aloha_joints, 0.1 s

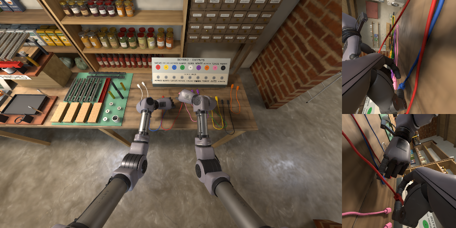R joints 29 -10 81 33 -65 -88, 678 -77 889, 63 6 -78, 18 96 22, 3, tips 16 32 109, 22 55 109, 5 45 63, -12 43 55, -28 40 51. L joints 33 -11 64 46 -64 -121, 673 12 833, 70 -25 -67, 21 97 -14, 13, tips 15 -27 108, 23 -66 110, 5 -44 74, -11 -40 66, -27 -37 59. Torso joints 444. Base. Head 0 63. Camera 223 0 1538, 45 0 -89, 0 -100 0
[0.578, -0.192, 1.113, 0.807, -1.115, -2.114, 0.13, 0.015, -0.027, 0.108, 0.023, -0.066, 0.110, 0.005, -0.044, 0.074, -0.011, -0.040, 0.066, -0.027, -0.037, 0.059, 0.514, -0.180, 1.407, 0.567, -1.133, -1.540, 0.03, 0.016, 0.032, 0.109, 0.022, 0.055, 0.109, 0.005, 0.045, 0.063, -0.012, 0.043, 0.055, -0.028, 0.040, 0.051, 0.444, 0.000, 0.000, 0.000, -0.001, 1.099]

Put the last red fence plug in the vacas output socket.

[0.576, -0.197, 1.156, 0.787, -1.143, -2.081, 0.14, 0.015, -0.026, 0.108, 0.023, -0.066, 0.110, 0.005, -0.044, 0.075, -0.011, -0.040, 0.067, -0.027, -0.037, 0.059, 0.513, -0.179, 1.408, 0.568, -1.133, -1.540, 0.00, 0.018, 0.043, 0.104, 0.021, 0.046, 0.105, 0.005, 0.044, 0.063, -0.012, 0.043, 0.055, -0.027, 0.039, 0.051, 0.444, 0.000, 0.000, 0.000, -0.001, 1.099]
